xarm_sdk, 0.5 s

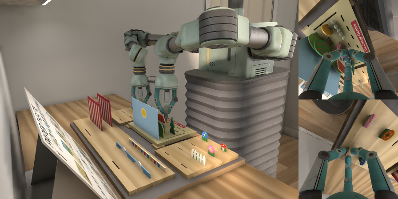R 355 -266 55, 0 0 -100, 100 0 0, 15, tips 0 -15 147, 13 8 146, -13 8 147. L 388 -2 98, 6 0 -100, -100 0 -6, 2, tips 0 10 147, 7 -5 146, -7 -5 146. Base. Camera 878 736 408, -47 -83 -28, -86 50 -4
right.set_servo_cartesian([355.0, -266.0, 55.2, -180.0, -0.1, 90.1])
right.set_gripper_position(89)
right.move_thumb(0.0, -15.4, 146.9)
right.move_index(12.8, 8.3, 146.4)
right.move_middle(-13.4, 8.1, 146.6)
left.set_servo_cartesian([387.9, -2.2, 97.9, -176.6, 0.0, -90.0])
left.set_gripper_position(14)
left.move_thumb(0.0, 9.9, 147.1)
left.move_index(7.5, -4.9, 146.2)
left.move_middle(-7.2, -4.7, 146.4)
base.move(0.0, 0.0, 0.0)

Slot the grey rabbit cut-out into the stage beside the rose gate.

right.set_servo_cartesian([354.9, -265.6, 55.2, -179.9, 0.0, 90.1])
right.set_gripper_position(87)
right.move_thumb(0.0, -15.8, 146.8)
right.move_index(13.0, 8.2, 146.4)
right.move_middle(-12.8, 8.1, 146.5)
left.set_servo_cartesian([385.3, -2.0, 88.6, -176.6, 0.0, -90.0])
left.set_gripper_position(0)
left.move_thumb(0.0, 2.0, 143.2)
left.move_index(5.4, 0.0, 144.2)
left.move_middle(-4.0, 0.9, 143.9)
base.move(0.0, -0.1, 0.0)
